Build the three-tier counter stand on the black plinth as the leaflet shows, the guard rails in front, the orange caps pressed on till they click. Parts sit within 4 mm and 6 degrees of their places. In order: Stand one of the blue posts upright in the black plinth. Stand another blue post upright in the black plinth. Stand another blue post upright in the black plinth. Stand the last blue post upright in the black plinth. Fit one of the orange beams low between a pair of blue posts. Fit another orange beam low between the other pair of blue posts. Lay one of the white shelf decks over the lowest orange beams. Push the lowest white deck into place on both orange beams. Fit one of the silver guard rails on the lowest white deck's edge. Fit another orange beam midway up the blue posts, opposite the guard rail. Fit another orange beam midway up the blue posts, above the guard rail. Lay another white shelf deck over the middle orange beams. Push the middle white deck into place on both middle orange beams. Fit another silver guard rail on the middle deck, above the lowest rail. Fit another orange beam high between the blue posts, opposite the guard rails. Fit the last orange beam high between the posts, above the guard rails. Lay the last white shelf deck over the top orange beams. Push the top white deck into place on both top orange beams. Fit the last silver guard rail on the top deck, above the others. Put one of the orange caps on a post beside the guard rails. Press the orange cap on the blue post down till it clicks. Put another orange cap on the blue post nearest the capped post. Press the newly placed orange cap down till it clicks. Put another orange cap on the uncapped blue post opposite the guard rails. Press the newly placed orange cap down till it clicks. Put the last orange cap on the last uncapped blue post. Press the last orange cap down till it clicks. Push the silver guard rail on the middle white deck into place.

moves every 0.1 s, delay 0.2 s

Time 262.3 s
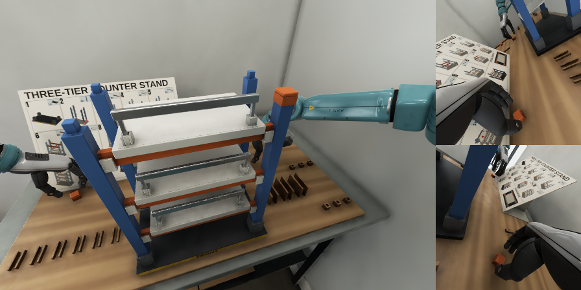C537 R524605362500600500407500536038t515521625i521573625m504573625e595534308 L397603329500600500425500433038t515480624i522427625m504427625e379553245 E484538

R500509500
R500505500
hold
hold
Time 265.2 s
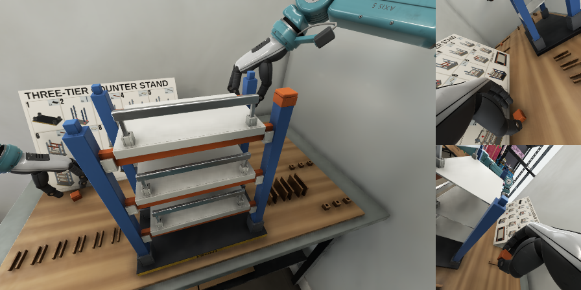C537 R519546351501600500401501510017t516532623i521564625m504564625e592514302 L397604329500600500425500433038t515480624i522427625m504427625e379553245 E484538

R493448472500482501500
R496460466499483501500
R499476469499486500500
R501492477499490500500
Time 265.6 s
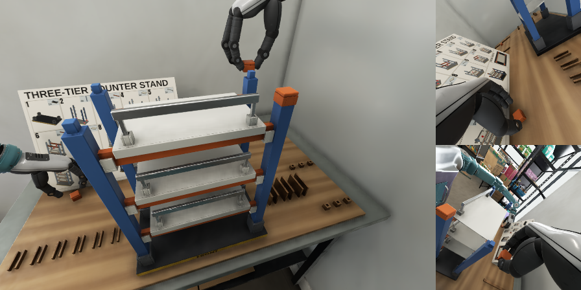C537 R516522340499600501401500484017t516532623i521564625m504564625e584505301 L397604329500600500425500433038t515480624i522427625m504427625e379553245 E484538

R501502487499495500500
hold
Rt500514495
hold
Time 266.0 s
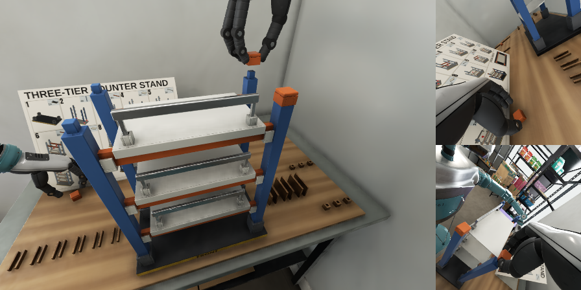C537 R516519332499600500404499472017t516532623i521564625m504564625e584503299 L397604329500600500425500433038t515480624i522427625m504427625e379553245 E484538

hold
R501501500
R501503501500500501500
R501505501
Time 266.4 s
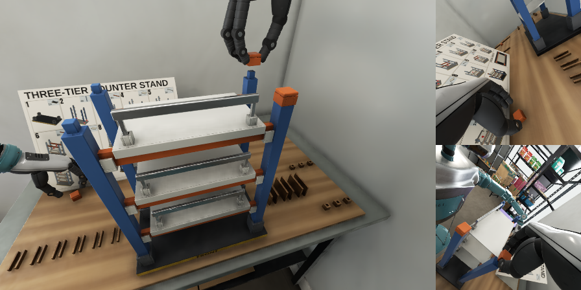C537 R516519332499600500404499472017t515532623i521564625m504564625e585503299 L397604329500600500425500433038t515480624i522427625m504427625e379553245 E484538

R500505501500499502500
R500505500
R501505500
R501505500
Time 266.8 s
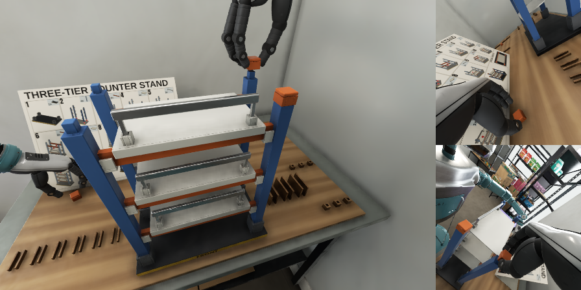C537 R516521332497600500404497472017t515532623i521563625m504564625e587505300 L397604329500600500425500433038t515480624i522427625m504427625e379553245 E484538

R500505500
R499506500
R500506500
R500505500
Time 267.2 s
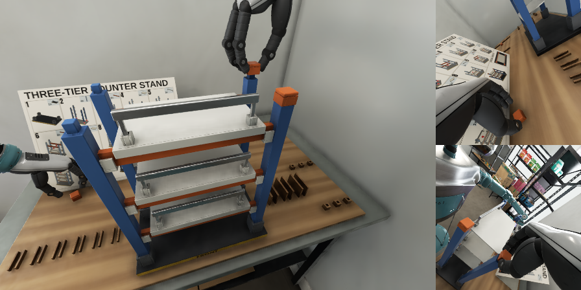C537 R516523332497600500404497472017t515532623i521563625m504564625e587505300 L397604329500600500425500433038t515480624i522427625m504427625e379553245 E484538

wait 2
Rt501510497i500493498m501496499
Rt500503500i500498500m500499500
Rt500499500i500501500m500501500
Rt500499500i500501500m500501500
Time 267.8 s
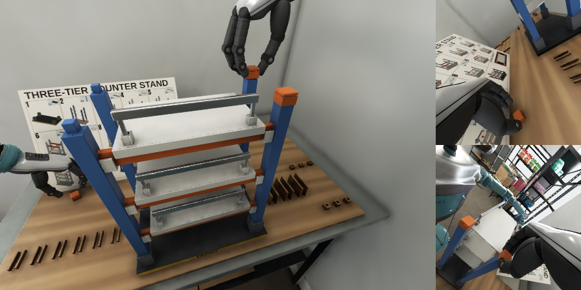C537 R516524332497600500404497472017t515532623i521564625m504564625e588506300 L397604329500600500425500433038t515480624i522427625m504427625e379553245 E484538

Rt500498500i500502500m500502500
Rt500498500i500502500m500503500
Rt500496500i500504500m500504500
Rt500496500
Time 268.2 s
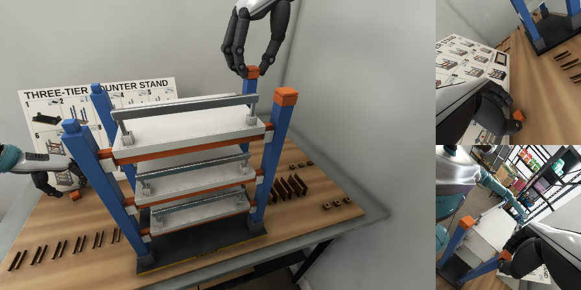C537 R516525332497600500404497472022t515529623i521566625m504566625e588506300 L397604329500600500425500433038t515480624i522427625m504427625e379553245 E484538

Rt500496500i500503500m500502500
Rt501496500i500502500m500502500
R500499500t501497501
R500495500
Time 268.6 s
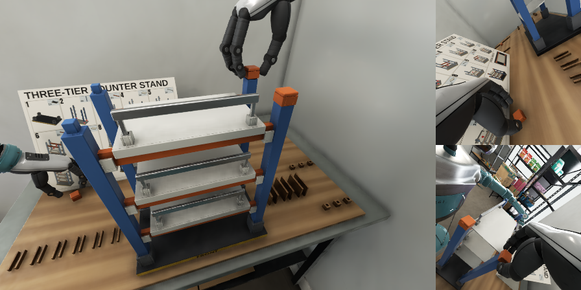C537 R516525332497600500404497472030t514525623i521570625m504570625e588506300 L397604329500600500425500433038t515480624i522427625m504427625e379553245 E484538

R500490500
R497487499i500501500
R494487498
R488492497
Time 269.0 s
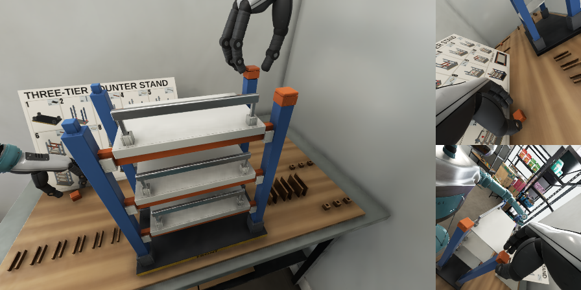C537 R516522332497600500404497472033t515523624i521571625m504571625e587505300 L397603329500600500425500433038t515480624i522427625m504427625e379553245 E484538

R485498497
R487502498
R492504499
R496506499
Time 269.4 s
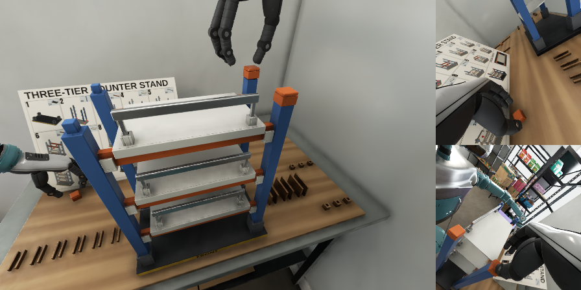C537 R511519331497600500404497472034t515522624i521571625m504571625e583503300 L397604329500600500425500433038t515480624i522427625m504427625e379553245 E484538

R499507499
R500509500
R500510502
R500510502t500499500
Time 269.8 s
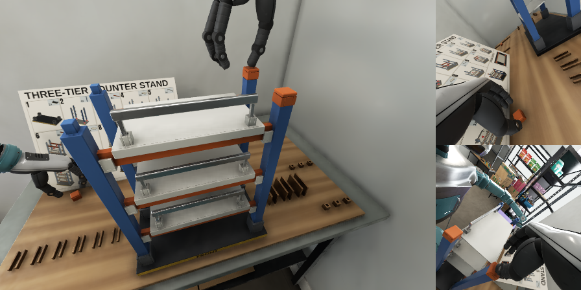C537 R509520330497600500404497472033t515523624i521571625m504571625e583504301 L397603329500600500425500433038t515480624i522427625m504427625e379553245 E484538

R500509502
R500505502
R500501502t500498501
R500496501
R500492501
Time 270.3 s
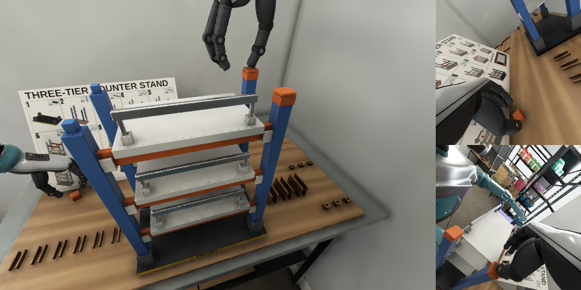C537 R510521330498600500404498472033t515523624i521571625m504571625e582503301 L397604329500600500425500433038t515480624i522427625m504427625e379553245 E484538

R501492500
Rt500501500
hold
hold
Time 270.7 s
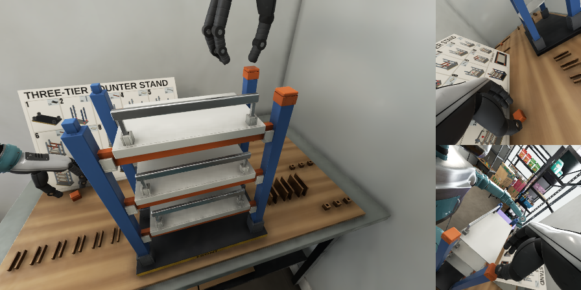C537 R510518330497600500404497471035t515521625i521571625m504571625e581503301 L397603329500600500425500433038t515480624i522427625m504427625e379553245 E484538

R499494500t500499499i500502500m500502500
R500488501500501500500
R501488506499503500500t500498500
R502495513498506501500
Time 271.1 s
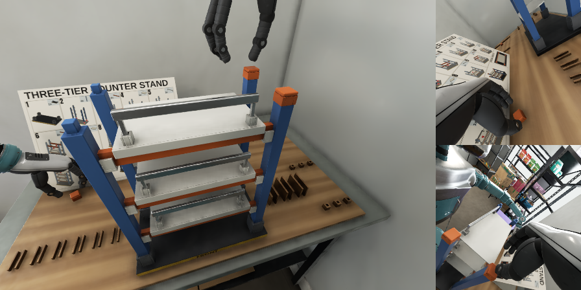C537 R510517330497600500404497472035t515522624i521572625m504572625e581502300 L397603329500600500425500433038t515480624i522427625m504427625e378553245 E484538

R505510525498509501500
R508525534498511501500
R511536540498513501500
R513542542497515500500e506515508
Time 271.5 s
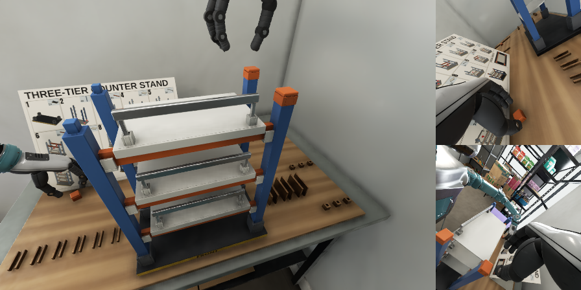C537 R510516336496600498402496480038t515520624i521573625m504573625e579502301 L397603329500600500425500433038t515480624i522427625m504427625e379553245 E484538

R514545543498517499500e505516509
R514545542499518499500e505517509
R515546541499519498500
R516546540500520497500
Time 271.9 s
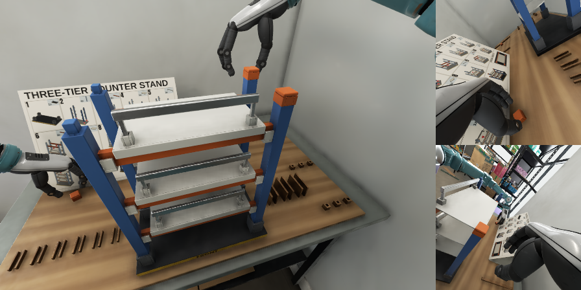C537 R516535356495600495400495504038t515520624i521573625m504573625e581511306 L397604329500600500425500433038t515480624i522427625m504427625e379553245 E484538

R517546539501521497500
R517546539501521497500
R518546539502521497500
R518546538502522498500
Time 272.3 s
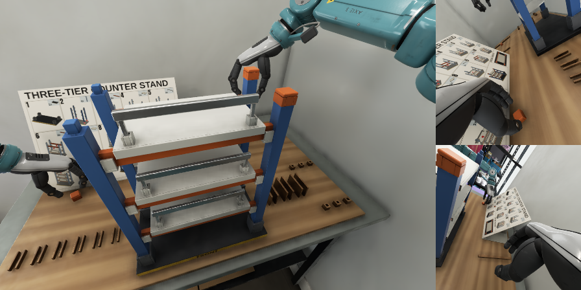C537 R522552371497600495405499530038t515520624i521573625m504573625e582517308 L397604329500600500425500433038t515480624i522427625m504427625e379553245 E484538

R518546537502522498500
R518548537502521498500
R517550535503520499500
R515551531502518500500
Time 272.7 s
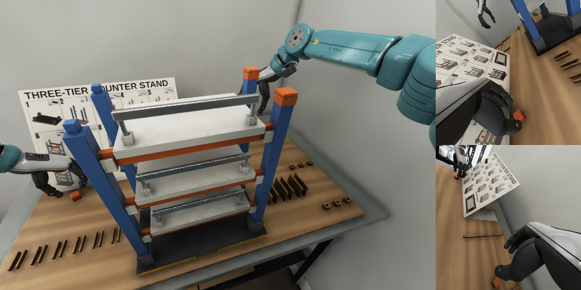C537 R530572387499600497419501558038t515520624i521573625m504573625e580525312 L397604329500600500425500433038t515480624i522427625m504427625e379553245 E484538

R512549524502514500500
R507545516501510500500
R503534508501506500500
R501521504501503500500
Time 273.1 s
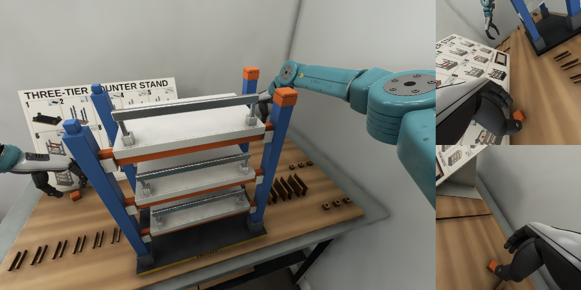C537 R537593400500600499436501577038t515520624i521573625m504573625e575537315 L397604329500600500425500433038t515480624i522427625m504427625e379553245 E484538

R500510501
R499503500
hold
hold
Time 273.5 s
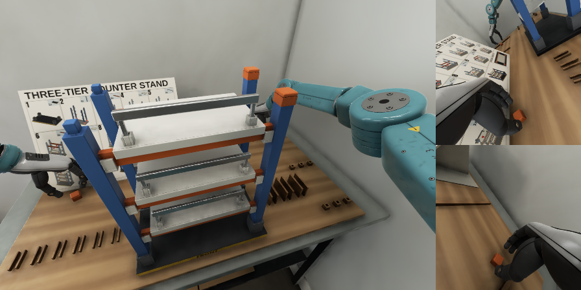C537 R538604402500600500441500581038t515520624i521573625m504573625e572543316 L397604329500600500425500433038t515480624i522427625m504427625e379553245 E484538

L500504500
L500508500
L499512500
L499513500
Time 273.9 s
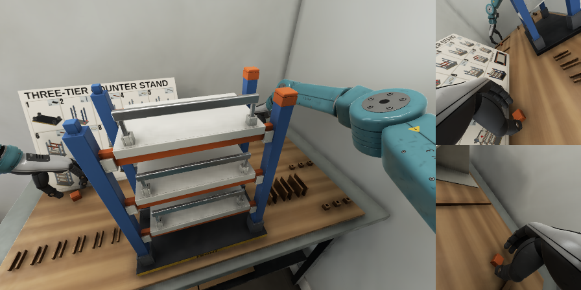C537 R537604402500600500441500580038t515520624i521573625m504573625e572543316 L397605329500600500425500433038t515480624i522427625m504427625e379553245 E484538

L500512500500499500500
L500510500
L500506500
hold
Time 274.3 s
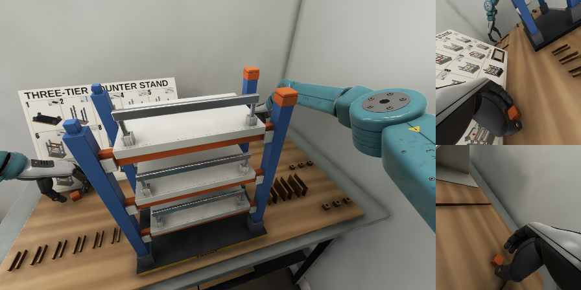C537 R537604402500600500441500580038t515520624i521573625m504573625e572543316 L397610329500600500426500433038t515480624i522427625m504427625e379555245 E484538

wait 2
Lt500494500i500504500m500505500
Lt500489500i500510500m500511500
Lt500497500i499500500m499500500
Lt500492498i499504499m500502499
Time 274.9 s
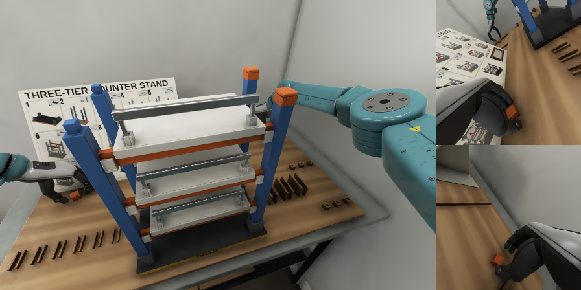C537 R537604402500600500441500580038t515520624i521573625m504573625e572543316 L397611329500600500426500433028t515475624i522431625m505432625e379556245 E484538

Lt500497500i500503500m500504500
Li500503500m500505500
Lt500501501i500503501m500504501
Lt500498499i500501500m500500499
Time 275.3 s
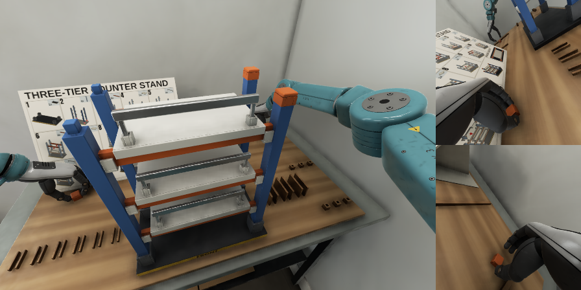C537 R537604402500600500441500580038t515520624i521573625m504573625e572543316 L397611329500600500426500433020t515470624i521435625m504435625e379556245 E484538

Lt501490497i500505499m500502499
Lt501483495i500509497m500504498
L500497500t501484495i500509497m500505498
L500490500t501484495i499511497m500507498
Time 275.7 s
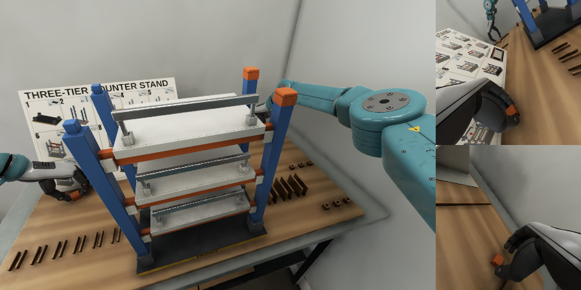C537 R537604402500600500441500580038t515520624i521573625m504573625e572543316 L397611329500600500426500433018t516469624i521436625m504435625e379556245 E484538

L500482500
L501475500
L505467499
L511457498501501500500e497480498
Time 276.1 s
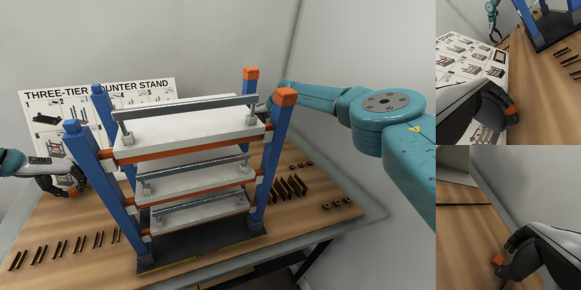C537 R537604402500600500441500580038t515520624i521573625m504573625e572543316 L397605329500600500426500433017t515468624i521436625m504436625e379555245 E484538

L519450497501502500500e498477499
L527446497501503500500e501477503
L532446497501503499500e503478506
L534446497501504499500
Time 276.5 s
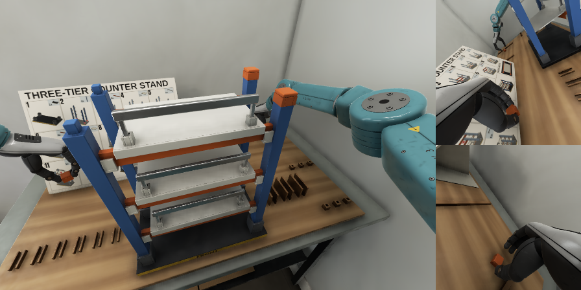C537 R537604402500600500441500580038t515520624i521573625m504573625e572543316 L403587329500600501425501434017t515468624i520436625m504436625e378547244 E484538

L535447496500504499500
L535447497500505499500
L534447497500505499500
L533447497500506499500e516473514
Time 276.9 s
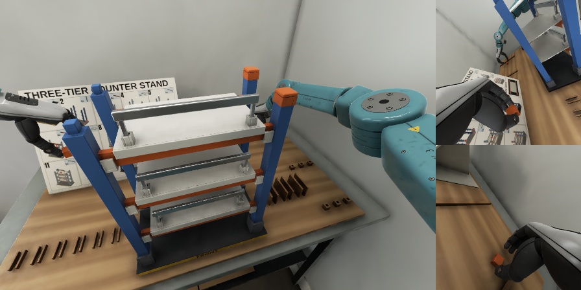C537 R537604402500600500441500580038t515520624i521573625m504573625e572543316 L418564327501600502421502438017t515468624i520436625m504436625e380538247 E484538

L534446495500507499500e519470515
L534447494499508499500e523471516
L535448492499510499500e526473516
L537450488499512499500e528471514
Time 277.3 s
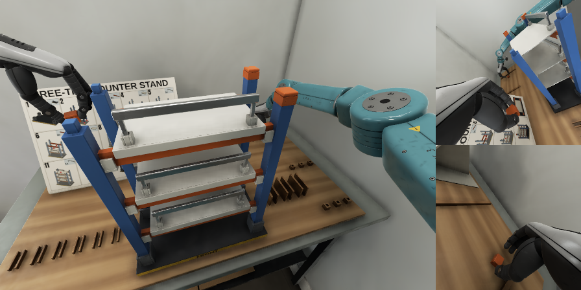C537 R537603402500600500441500580038t515520624i521573625m504573625e573543316 L432541325502600502416503446017t515468624i520436625m504436625e387526253 E484538

L538458483499513500500
L537468479500513501500
L530482480500511501500
L520495485500509501500
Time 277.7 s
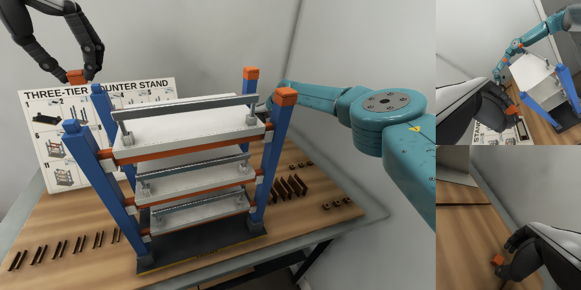C537 R537604402500600500441500580038t515520624i521573625m504573625e572543316 L448521320503600500408502462017t515468624i520436625m504436625e398515260 E484538

L510502492500505501500
hold
L501501499
hold
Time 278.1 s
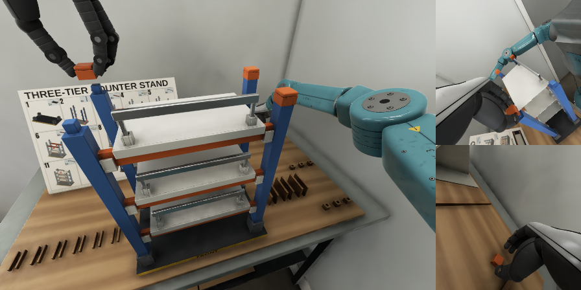C537 R537604402500600500441500580038t515520624i521573625m504573625e572543316 L455519314501600500404501472017t515468624i520436625m504436625e401512261 E484538

hold
L500501501
L500503502500501499500
L500504502
L500504502499501500500
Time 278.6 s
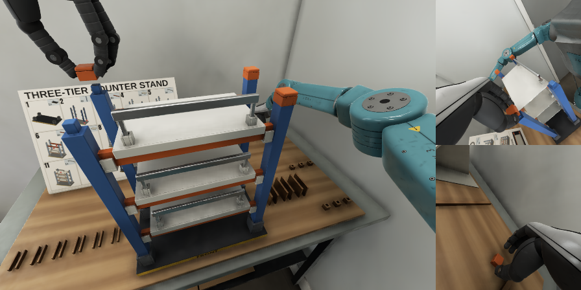C537 R537603402500600500441500580038t515520624i521573625m504573625e572543316 L455519314501600500404501472017t515468624i520436625m504436625e401512261 E484538

L501504501
L501505500
L500506500
L499506500
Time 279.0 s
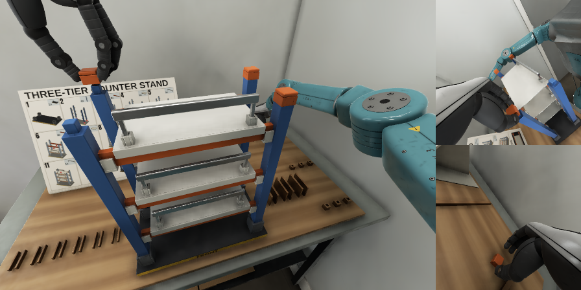C537 R537603402500600500441500580038t515520624i521573625m504573625e572543316 L456521315502600500404501473017t515468624i520436625m504436625e401514262 E484538

L500506500
L500505500
L500504500
hold
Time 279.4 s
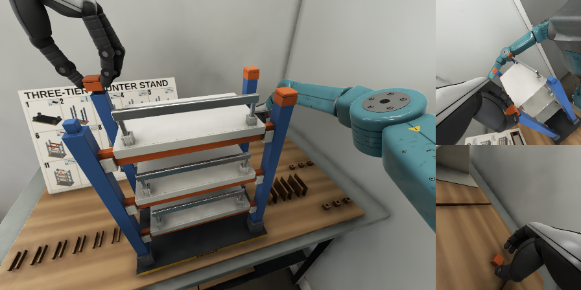C537 R537603402500600500441500580038t515520624i521573625m504573625e572543316 L456523315502600499404501473017t515468624i520436625m504436625e400515262 E484538

L500501500
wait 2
Lt500489497i500507498m500504499
Lt500497499i500502499m500501499
Lt500501500i500499500m500499500
Lt500501500i500499500m500499500
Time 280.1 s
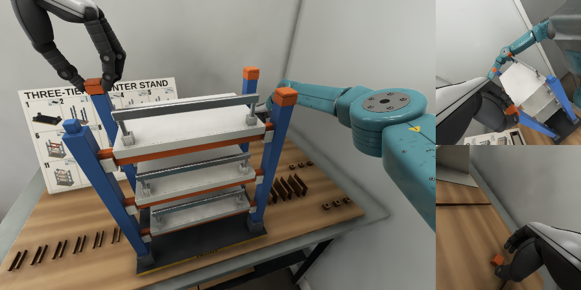C537 R537603402500600500441500580038t515520624i521573625m504573625e572543316 L456524315502600500404501473017t515468624i521436625m504436625e400516262 E484538

Lt500501500i500498500m500498500
Lt500502500i500497500m500497500
Lt500507500i500494500m500494500
hold
hold
